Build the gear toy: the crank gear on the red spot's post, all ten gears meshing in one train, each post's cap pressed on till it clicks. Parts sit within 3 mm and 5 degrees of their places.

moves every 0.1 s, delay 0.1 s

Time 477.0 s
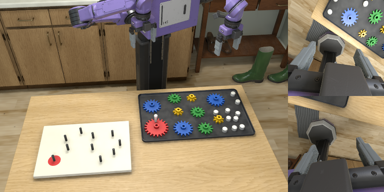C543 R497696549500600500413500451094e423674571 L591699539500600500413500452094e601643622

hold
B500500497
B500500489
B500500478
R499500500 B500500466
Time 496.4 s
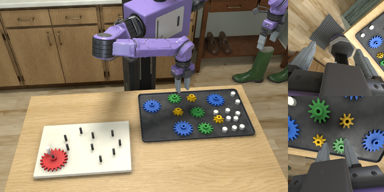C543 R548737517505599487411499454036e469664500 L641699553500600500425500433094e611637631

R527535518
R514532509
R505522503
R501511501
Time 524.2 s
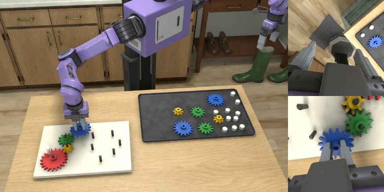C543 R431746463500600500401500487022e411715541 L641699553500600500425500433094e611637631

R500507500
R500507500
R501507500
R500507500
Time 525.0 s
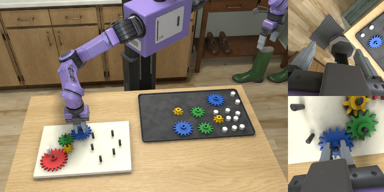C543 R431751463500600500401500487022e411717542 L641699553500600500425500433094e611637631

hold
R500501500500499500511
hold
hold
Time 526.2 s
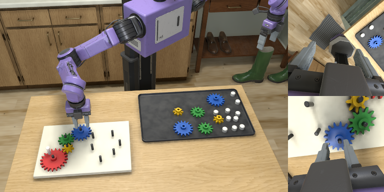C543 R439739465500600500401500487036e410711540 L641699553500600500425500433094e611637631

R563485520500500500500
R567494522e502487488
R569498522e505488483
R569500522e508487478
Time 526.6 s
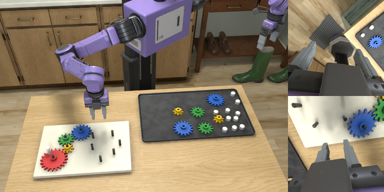C543 R457736472499600499401499487036e410706537 L641699553500600500425500433094e611637631

R569500523e510485475
R569500523
R569500523
R569500522
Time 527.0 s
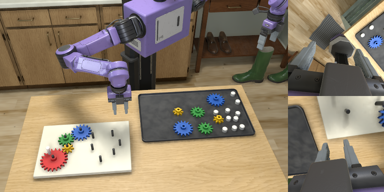C543 R482736480499600500401499487036e414700528 L641699553500600500425500433094e611637631

R569500522
R569500523
R569500523
R568500523
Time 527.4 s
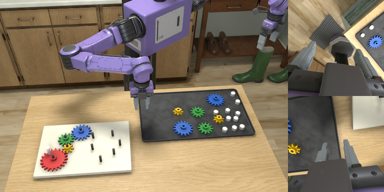C543 R502736486499600500401499487036e424691515 L641699553500600500425500433094e611637631

R568500522
R568501522
R568506522
R564514521
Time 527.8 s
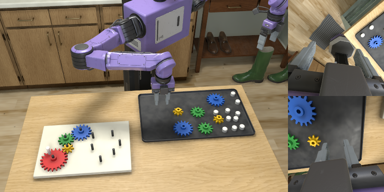C543 R524736494499600500401499487036e441681503 L641699553500600500425500433094e611637631

R553526517
R538534513
R521534507
R509527503e511511495
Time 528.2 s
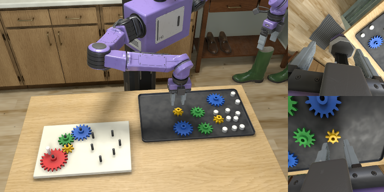C543 R538746499499600500401499487036e455679498 L641699553500600500425500433094e611637631

R503516500e501508498
hold
hold
hold
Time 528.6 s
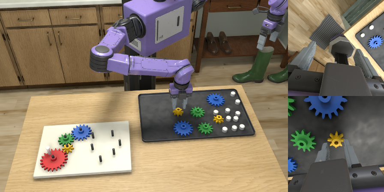C543 R539750499500600500401500487036e456681498 L641699553500600500425500433094e611637631

hold
R500501500
R499507500
R499513500
R499517500
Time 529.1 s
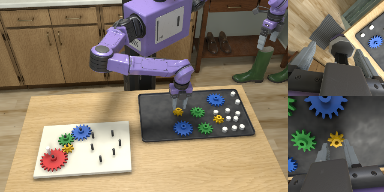C543 R539751499500600500401500487036e456681497 L641699553500600500425500433094e611637631

R499516500
R499511500
hold
R500502500
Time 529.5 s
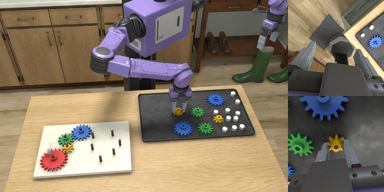C543 R539756499500600500401500487036e457682497 L641699553500600500425500433094e611637631

R500500500500500500464
hold
R500500500
hold
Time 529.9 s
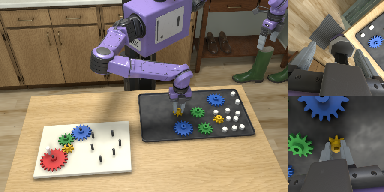C543 R539756499500600500401500487023e457682497 L641699553500600500425500433094e611637631

R500499500
R500492500
R500482500
R497466499500499500500e491493503
R490453496500498500500
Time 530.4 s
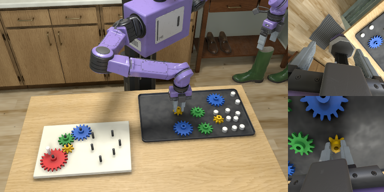C543 R538751499500600500401500487023e456681498 L641699553500600500425500433094e611637631

R477449490500497500500
R462454484500496500500
R449468478
R440482474501496501500
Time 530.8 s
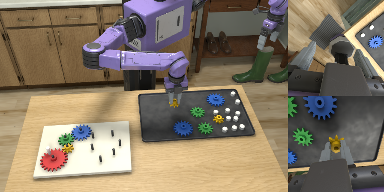C543 R529736494501600500401501483023e444680502 L641699553500600500425500433094e611636631

R435493472500497501500
R434498471500496501500
R433500471500496501500
R433501471
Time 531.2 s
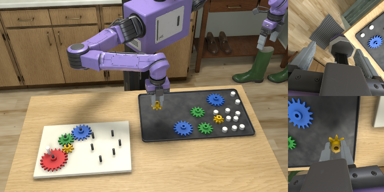C543 R508734485501600500402501479023e428688511 L641699553500600500425500433094e611636631

R433501472500497501500
R433501472500497501500
R433501471500496501500
R433501471500496502500
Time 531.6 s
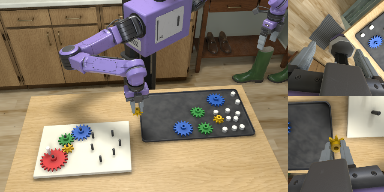C543 R486734475501600500403501475023e418697522 L641699553500600500425500433094e611636631

R433501471500496501500
R433501471500497501500
R433501471500497501500
R434503472500497501500
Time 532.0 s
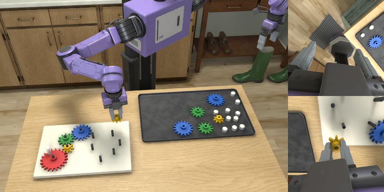C543 R465734465501600500404501472023e414702529 L641699553500600500425500433094e611636631

R439508474500496501500
R447514478499496501500
R463518484
R478519491
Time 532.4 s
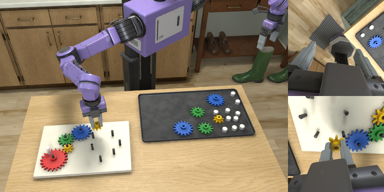C543 R447738458501600500405501468023e413705531 L641699553500600500425500433094e611636631

R491514496
hold
hold
hold
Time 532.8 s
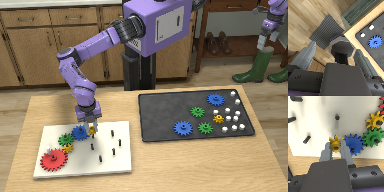C543 R445741457500600500405500467023e413706532 L641699553500600500425500433094e611636631

hold
R500502501
R500504501500499500500
R500506501
R500507500
R500507500
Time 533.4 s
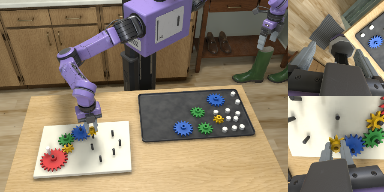C543 R445742457500600500406500467023e413707532 L641699553500600500425500433094e611636631

R500507500
R500507500
R500507500
R500508500
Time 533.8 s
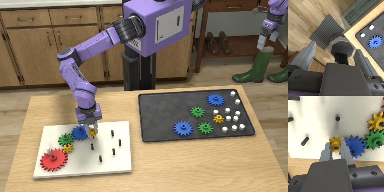C543 R445745457500600500406500466023e413708533 L641699553500600500425500433094e611636631

R500508500
R500508500
R500507500
R500507501
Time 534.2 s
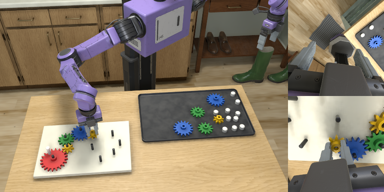C543 R445748457500600500406500466023e413708533 L641699553500600500425500433094e611636631

R500507501
R500507501
R500507500
R500507500
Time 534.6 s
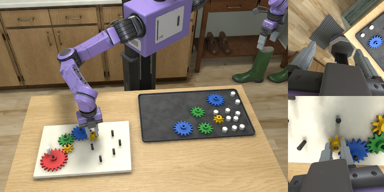C543 R445750457500600500406500467023e413709533 L641699553500600500425500433094e611636631

R500506500
hold
hold
hold
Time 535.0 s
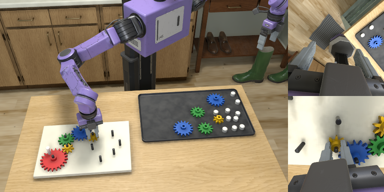C543 R445751457500600500406500467023e413709534 L641699553500600500425500433094e611636631

R500501500500500500510
hold
hold
hold
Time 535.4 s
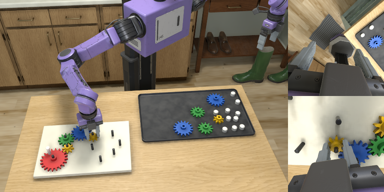C543 R445752457500600500406500467033e413709534 L641699553500600500425500433094e611636631

R500498500
R500491500
R502482501
R510468502
R521460504500500500503
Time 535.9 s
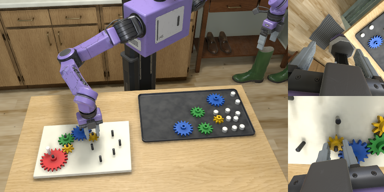C543 R445749457500600499406500467033e412708533 L641699553500600500425500433094e611636631

R538462506
R553472508
R563484510
R568493510
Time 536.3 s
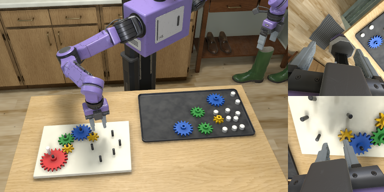C543 R458737459500600499406500467036e414701527 L641699553500600500425500433094e611636631

R569498511
R569500511
R569500512
R569500512
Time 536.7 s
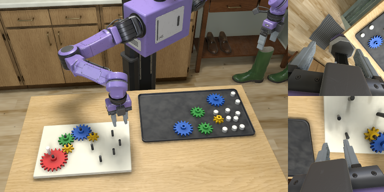C543 R480736463499600500406499467036e421694518 L641699553500600500425500433094e611636631

R569500512
R570499511
R569500511
R570500511
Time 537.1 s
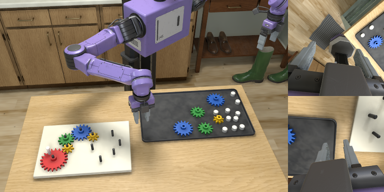C543 R502736467499600500406499467036e432685508 L641699553500600500425500433094e611636631

R569500511
R569501511500500499500
R568506510
R564514510
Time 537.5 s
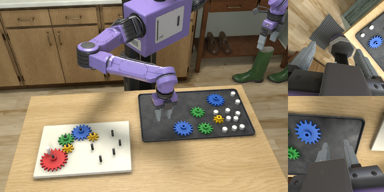C543 R525736471499600500406499467036e449677500 L641699553500600500425500433094e611636631

R552525508
R537533505e533506491
R521533502
R509527500
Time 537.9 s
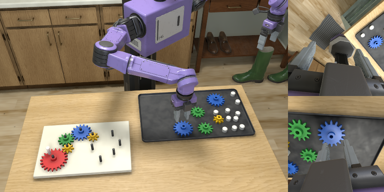C543 R542744474499600500406499467036e463677497 L641699553500600500425500433094e611637631

R503515499
hold
R500502500
hold
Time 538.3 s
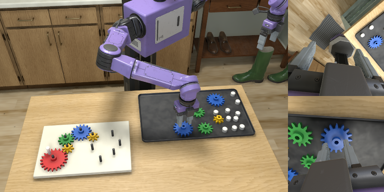C543 R543750474500600500406500467036e464678496 L641699553500600500425500433094e611637631

hold
hold
R499506499
R499512499
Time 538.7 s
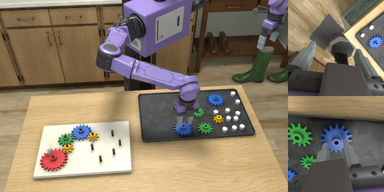C543 R543750474500600500406500467036e464678496 L641699553500600500425500433094e611637631

R499517499
R499516499
R500511499
R500506500
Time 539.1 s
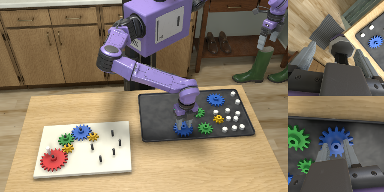C543 R543755473500600500406500467036e464680496 L641699553500600500425500433094e611637631

hold
R500500501500500500464
hold
hold
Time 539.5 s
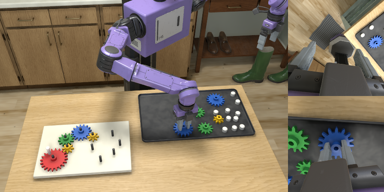C543 R543756473500600500406500467022e464680496 L641699553500600500425500433094e611637631

hold
R500499500
R500492500
R499482500
R496466499500499500500e491492503
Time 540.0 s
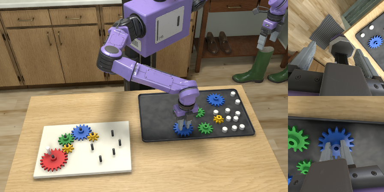C543 R543754473500600500406500467022e464679496 L641699553500600500425500433094e611637631

R490453497
R477449493500498500500
R463453488500498500500
R448468483500497500500
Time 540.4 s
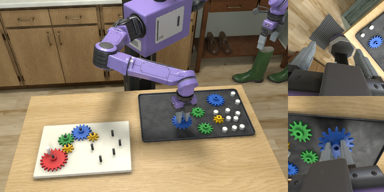C543 R537739471501600500406500465022e457676498 L641699553500600500425500433094e611637631

R438482480
R433493479501497501500
R431498478
R432500478500497501500
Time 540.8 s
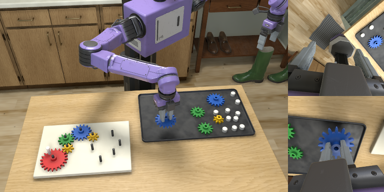C543 R516734465501600500407501462022e441679503 L641699553500600500425500433094e611637631

R432501479
R431501479500497501500
R431500479
R431501478500497501500
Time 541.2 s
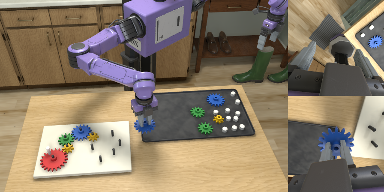C543 R494734457501600500409501460022e429687510 L641699553500600500425500433094e611637631

R431500478
R431501479500497501500
R431500479
R431502479500497501500
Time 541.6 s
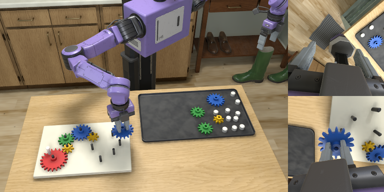C543 R472734450501600500410501457022e422693516 L641699553500600500425500433094e611637631

R432503479
R438508480500497501500e493505508
R446514483
R463518489500498501500
